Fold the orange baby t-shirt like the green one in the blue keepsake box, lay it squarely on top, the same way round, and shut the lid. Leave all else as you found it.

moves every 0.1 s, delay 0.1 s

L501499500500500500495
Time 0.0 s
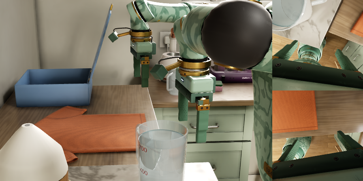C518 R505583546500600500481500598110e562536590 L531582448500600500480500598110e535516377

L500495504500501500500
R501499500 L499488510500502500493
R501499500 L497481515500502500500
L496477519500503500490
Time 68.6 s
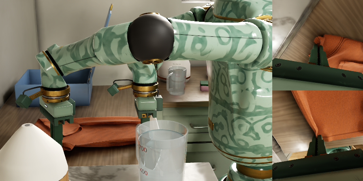C518 R508609491500600495491505599003e496552565 L452603470496600497450500586004e509526430

R500496502495500500500 L501486508494508500500
R500496502494500500500 L500486509494508501500
R501495503493500499500 L500487511494509501500
R500495504493500499500 L500487512493509501500
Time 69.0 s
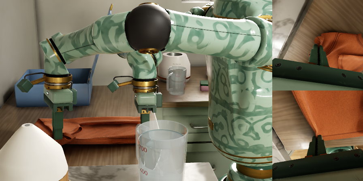C518 R508607491500599487491513599003e495553570 L452597473495599490460507591003e508522435

R500496504492500500500 L500487515493510501500
R500497504492500500500 L500489516493510501500
R500497505492500499500 L499492516493510501500
R500497506492500499500e502515519 L499494516492511501500
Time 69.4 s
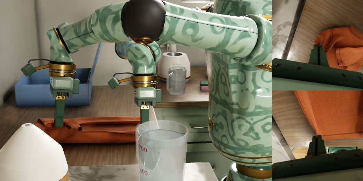C518 R508605493501597475491524597003e495557578 L452592479491598481473516595003e506519442

R500498506492500500500 L500495518492511501500
R500498506492500500500 L500496519492511500500e496495525
R500498506492500500500 L500497519492511500500
R501499506492500499500 L500498520492511500500
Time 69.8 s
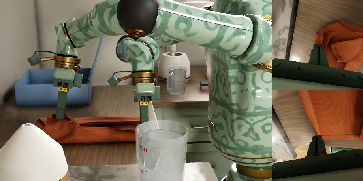C518 R507604495502594465491535593003e496563587 L451590486487595472487526596003e504517451

R500500506492500499500 L499502521492511499500
R499500506492500500500 L499504521492511498500
R500500506492500500500 L500507521492511498500
R501501505493500499500 L500508520493511498500
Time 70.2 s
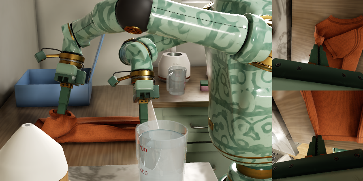C518 R507604498503588453491547588003e499568595 L450591496483591462505539592003e503518463

R501502504493500499500 L499509518493510498500
R500501504493500500500 L499510516494508499500
R500501504494500500500 L500510514495507499500
R500502503495500500500 L500510513495507498500
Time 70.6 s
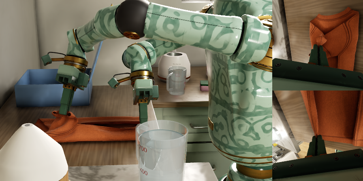C518 R507605500504583444492556582003e503574602 L450595504479587456520548585003e502523474

R500502502495500500500 L500510511496506498500
R501501502495500499500 L500510509496506499500
R501501502496500499500 L500509508497505499500
R500501501497500500500 L500507506497504499500
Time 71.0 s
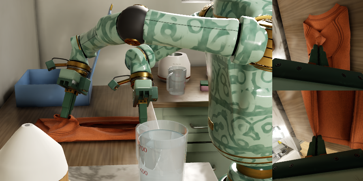C518 R507605501504578438492562578003e506577607 L449599509478585452529553580003e502528481

L501504503
hold
hold
L500499500
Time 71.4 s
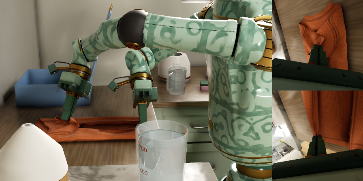C518 R507606502504577436492564576003e507579608 L449602511477584450532555577003e503531483

hold
hold
R501500501499500500500 L501501502499501500500
R501500501497500500500 L501502504498502500500
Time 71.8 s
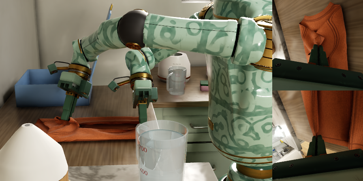C518 R507606502504577436492564576003e507579608 L449602511477584450532555577003e503531483

R500501502497500500500 L500503505498502500500e500510505
R500501502497500500500 L500503505497502500500e501512505
R501501501496500500500 L500504506497502500500
R501501502496500500500 L501504507497503500500
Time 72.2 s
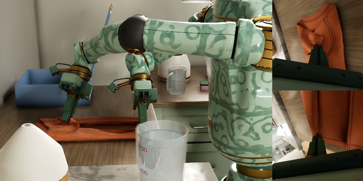C518 R507606502504574433492567573003e509580610 L449603513476582448535558574003e503534486

R501500502497500499500 L501503505
R500500501497500500500 L500502504498502500500
hold
Le500505499
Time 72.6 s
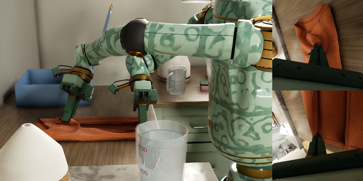C518 R507607503505571429492571570003e512582613 L449605515474580446537560571003e504537490

L501500500
hold
hold
R501498499500500500510 L499497498500500500510
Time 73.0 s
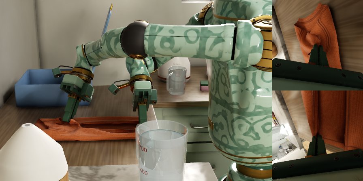C518 R507607503504570429492571570003e512582613 L449605515474580446537560571003e504538489

R501497498500500500515 L498496495500500500521
R501496497 L498495495
R501496498500500500510 L498495496500500500512
R501496498 L498495496
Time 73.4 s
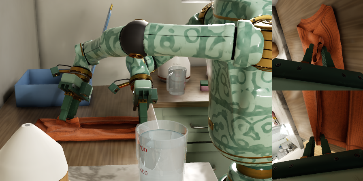C518 R507606502505571429492571570028e511582612 L448603513474580446537560571036e504537488

R501495498 L499495496
R500494501502500500500 L500494498
R500492505504500500500 L502491502
R500490508506500500500 L503488505
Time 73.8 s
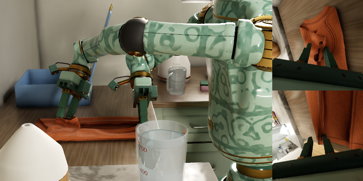C518 R507603502505572431493569572028e510580611 L448601512474580446537560571036e503536487

R500489509507500501500 L503486506
R500488509507500501500 L504486506
R500488509506500500500 L504487506
R500490508506500500500 L503488506
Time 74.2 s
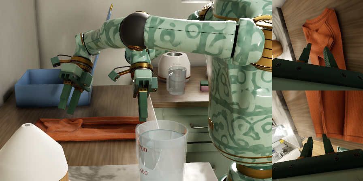C518 R507599506504578438492562578028e505573611 L449595515474580446537560571036e504533488

R501492507505500500500 L502490505
R501495504 L502494502
R500498501501500500500
hold
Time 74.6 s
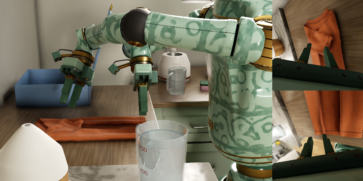C518 R507596509504582442492558581028e503568611 L450592517474580446537560571036e504530489

hold
B499501500
B492505500
B479511500
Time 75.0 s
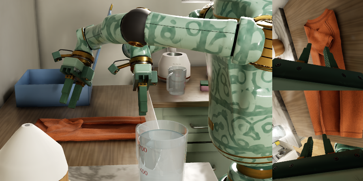C518 R507596509504582443493557581028e503567611 L450592516474580446537560571036e504530489

B468517500
B463521499
B466519499
B476513500
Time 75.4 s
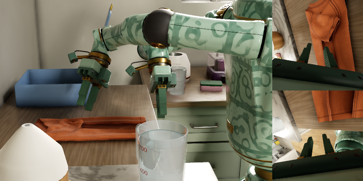C518 R522596502503582443492557582028e516567605 L465592510474580446537560571036e517530483

B489506500
hold
hold
hold
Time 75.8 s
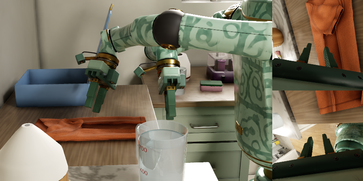C518 R526596500504582443493557582028e522567602 L469592508474580446537560571036e523530480

hold
hold
hold
hold
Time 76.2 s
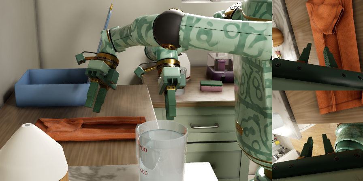C518 R526596500504582443493557582028e522567602 L469592508474580446537560571036e524530480

Le503490505
Le506482509
Le507482512
L501500500e507485513
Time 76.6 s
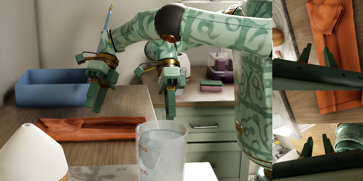C518 R526596500504582443493557582028e522567602 L469592508474580446537560571036e525527482

Le509484514
Le507489512
L500498500
hold
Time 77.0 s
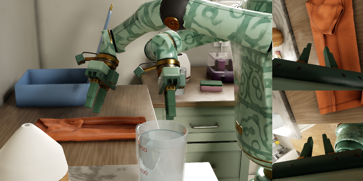C518 R526596500504582443492557582028e522567602 L469592508474580446537560571036e528521488

hold
hold
hold
R499498503501497502500 L503498497501501499500
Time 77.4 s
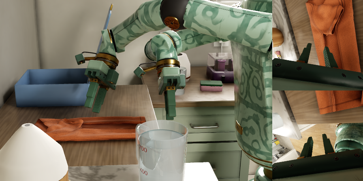C518 R526596500504582443493557582028e522567602 L469592508474580446538560571036e528520488

R498497506502495503500 L504497494502503497500
R497497508502493504500 L505496493503505496500
R496498510502492504500 L506496493504505496500e494491476
R496498511503491505500 L507496493504505496500e493494473
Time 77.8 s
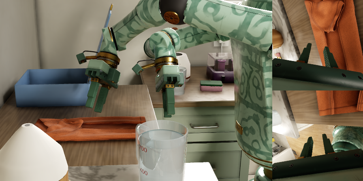C518 R525595503504583445483555582028e522566603 L471591506475583450544556571036e527517483

R496498510503490505503 L508497492504506495500e493497470
R495498511503489506500 L508496492505507495500e493498470
R495497512504489506500 L509496492505507495500e495499467
R495498513504488506500 L510497492505507494500
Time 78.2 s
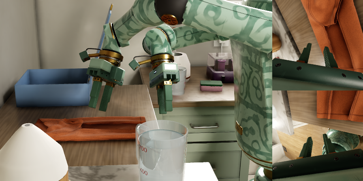C518 R522594508505586450466549580031e522563606 L474589502476588459554547570036e524515470

R494499512504488507500 L510498491506508493500
R493498512504487507500 L511498492506508493500
R493498512504486507500 L512499493506508493500
R494499512504486508500 L513499496506508493500
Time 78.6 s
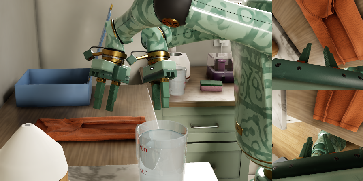C518 R519594513506590456446540574031e521560608 L479589499480593470566535566036e523514458

R493500512505487508500 L513500497506509493500
R493500511505486508500 L514500498507509493500
R493500509505486508503 L514500499507509493500
R494501509505486506500 L514501501505510495500
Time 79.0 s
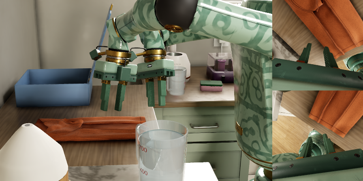C518 R516594518503593463427527563031e521557610 L484589498487597482578522559036e523515448

R494501509505485504500 L514502502504511496500
R494502509505484504500 L514503502504511497500
R494503508505485504500 L514504503505511497500
R494503507505485504500 L515506502504511497500
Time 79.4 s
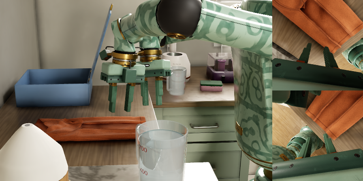C518 R513595522504595470413518546034e521556609 L490590499490599490588514546036e524517441

R494503507505485504500 L515506502504511498500
R495504507505486504500 L515507503504511498500
R494505506505487504500 L515508503504510497500
R495505505505487503500 L515509503504509497500
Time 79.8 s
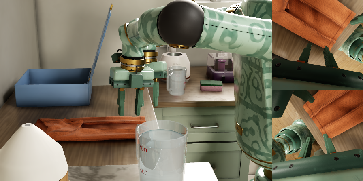C518 R511596525504597478405511529034e520555608 L496593500492600497594509533036e524521436

R495505505505488503500e499503495 L514509502504509498500
R495505504504489503500 L514509502503509498500
R496505504504489503503 L513509502503508498500
R496505503504490503500 L512508503503508498500
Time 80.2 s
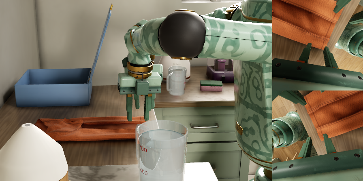C518 R508599527503599486400504509034e519556606 L503597501496600504598503518036e524526432

R496504502503491503500 L511507502503507499500
R497503502502492502500 L510507502502506499500
R498503502502494502500 L509506502502505499500
hold
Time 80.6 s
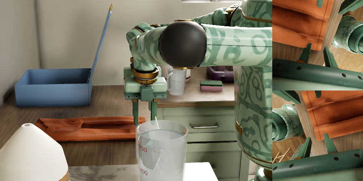C518 R506601528501600490400501495037e519556604 L507601502498600508600501508036e525530430

hold
R501500500500499500500
hold
R500499500
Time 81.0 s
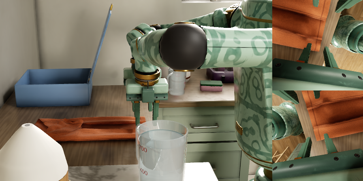C518 R506602528501600491400500493037e519557604 L508601502499600509600500507036e525531429

R500499500 L501500500
R500501500500501501500 L501502500
R500504500500501501497 L501504500500500501500
R500506500501500502500 L500505500499500502500
R500507499 L500506500499500502500
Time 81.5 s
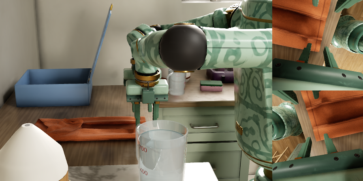C518 R506602528500600491400499494034e519557604 L508602502498600509600501507036e525531429

R500507499500500502500 L500507500499500502500
R500508500500500503500 L500507499499500502497
R500508500501500503500 L500507500499500502500
R500508500501500502500 L500508500500500502500
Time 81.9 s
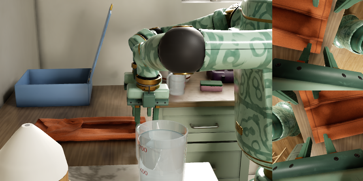C518 R506606528496600492400496493034e520560604 L508606502495600507600504507033e524533430

R500508500500500502500 L500508499500500502500
R499507500500500502500 L500506499499500503500
R500505500501500502500 L500505500
R500504500 L500504500
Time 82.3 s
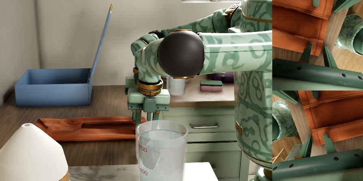C518 R505609528493600493400493493034e520562604 L507609502492599506599508507033e524534430

R500503499500501501500 L500503500500500501500
hold
R500502500500500500500
hold
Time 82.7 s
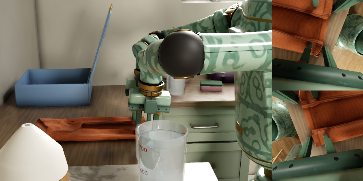C518 R505610528491599493401491494034e521562603 L507610502490599506599509507033e524535431

R500502500500500500495 L500502500500500500496
hold
R499501500500500500495 L498502499500499500494
R498501500
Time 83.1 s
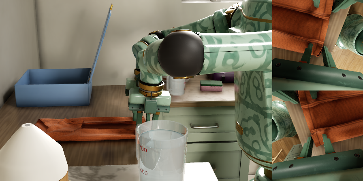C518 R505610528491599494401491494025e520562603 L507610502490599506599509507025e524535431

R498502500500500499495 L498502500500500499495
R498502500 L498502500
R498502500500500500496 L498502500500500500496
hold
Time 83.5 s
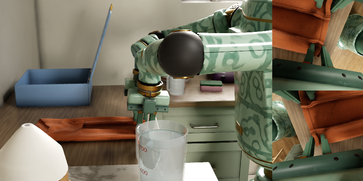C518 R504610528491599494401491494016e520562603 L506609502490599505599509507016e524535431

R498502500500500500495 L498502499500500499495
hold
R498502500500500499497 L498502499500500500497
hold
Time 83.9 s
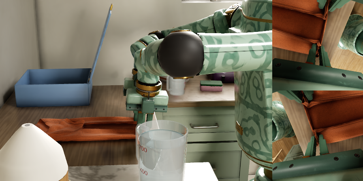C518 R504610528491599494401491494011e520562603 L506609502491599506599509507011e524535431

R498502500500500500497 L498503500500500500497
R497502500 L498502500
L498502499
R497502501 L497503499
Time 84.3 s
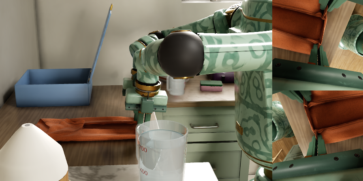C518 R503610528491599493401491494004e520562603 L505609502490599506599509507004e524535431

hold
R498502500500500500490 L499502500500500499490
hold
hold
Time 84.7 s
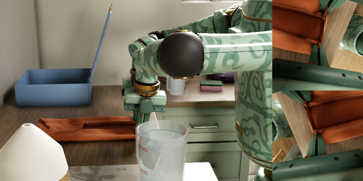C518 R502610528491599493401491494004e520562603 L504609502491599506599509507004e524535431

hold
R503500501 L503500499500500501500
R507497501500500501500 L507498500
R511494501500500502500e502500504 L511495500500500502500
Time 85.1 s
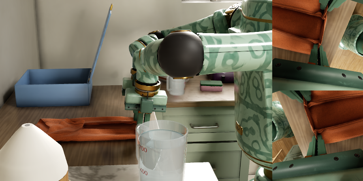C518 R503610528491599493401490494004e520562603 L505609502490599506599510507004e524535431

R514492502500500502500 L514492500500500502500
R515491501499500502500 L515490500500500502500
R515490501499500502500 L515490501500500502500
R516488501500500502500 L516489501500500502500
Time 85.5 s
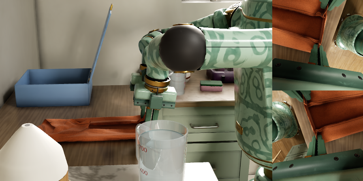C518 R509606528487599492401487494004e521561604 L511606502486599506599513507004e524532430

R518487502500500502500 L518488501500500502500
R520487502 L520487501
R520486501 L521486501
R520486501501500499500 L521485501
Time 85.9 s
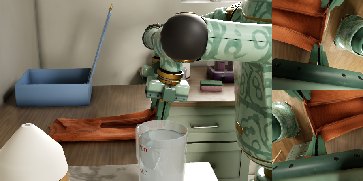C518 R517601529485598491401484494004e520556606 L519600502484598506598516508004e525527430

R520485501 L520485501499500499500
R518484501500500498500 L517485501499500498500
R515484501 L515485501500501498500
R512485501500500497500e497488498 L513484500500501497500
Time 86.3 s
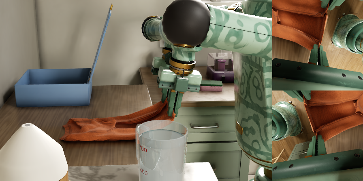C518 R524595529486599492401486494004e518549605 L526594503485599506599515508004e526520431

R511485501501499496500e497489498 L511484500500500496500
R510485501501499496500e498487498 L509485500500500496500
R509485500501500496500 L508486501500500496500
R507487500500500496500 L507487501500500496500
